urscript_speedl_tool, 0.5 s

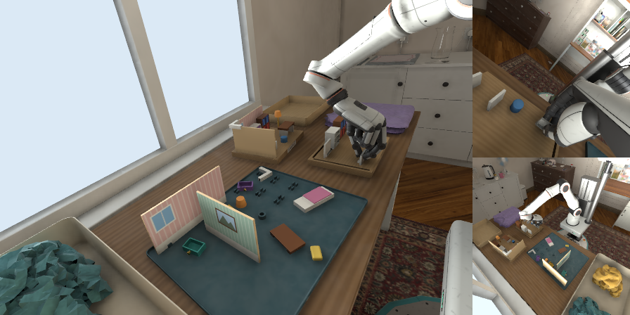R 364 428 725, 2 100 -2, 80 -3 -60, 1, tips 21 56 177, 33 79 178, 9 78 178, -14 61 79, -31 60 72. Base. Camera 486, -7 47 88, 99 14 0

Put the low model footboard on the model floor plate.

speedl(in_tool([0.000, 0.000, 0.000, 0.00, 0.00, 0.00]), a=5)
rq_move(241)
set_thumb([-0.001, -0.028, 0.007])
set_index([0.003, 0.019, 0.004])
set_middle([0.002, 0.018, 0.006])
set_ring([0.000, 0.000, 0.000])
set_little([0.000, 0.000, 0.000])
set_base([0.000, 0.000, 0.000])
